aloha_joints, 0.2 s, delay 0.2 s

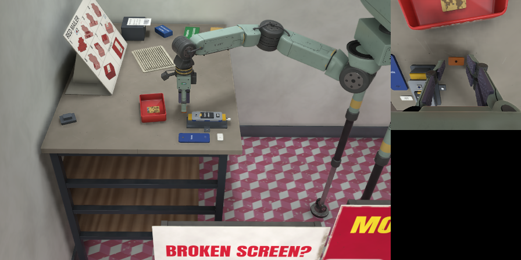R joints 42 100 -91 64 -80 93 30, 859 -108 34, 0 0 -100, -14 -99 0, 47. Torso joints 571. Base. Camera 1021 1233 1034, -12 -76 -64, -99 14 1
[0.733, 1.753, -1.597, 1.116, -1.395, 1.625, 0.526, 0.39, 0.571, 0.000, 0.000, 0.000]

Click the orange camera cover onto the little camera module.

[0.739, 1.734, -1.609, 1.131, -1.406, 1.604, 0.540, 0.39, 0.571, 0.000, 0.000, 0.000]
